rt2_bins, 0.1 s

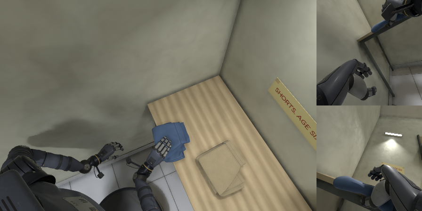R 519 27 814, 95 6 -32, 32 -19 93, 62, tips 15 9 124, 21 88 125, 4 86 125, -13 89 122, -27 86 110. L 340 243 662, 41 -19 -89, -91 0 -41, 36, tips 15 -21 124, 21 -72 126, 4 -72 125, -13 -73 122, -28 -75 109. Base. Camera 287 -238 1916, 32 34 -89, 60 -79 -9

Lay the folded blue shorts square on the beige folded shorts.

0 128 128 131 128 128 128 112 128 128 128 128 127 128 128 127 128 128 127 128 128 128 128 128 128 128 128 128 128 160 128 128 128 128 128 128 128 128 128 128 128 128 128 128 128 128 128 128
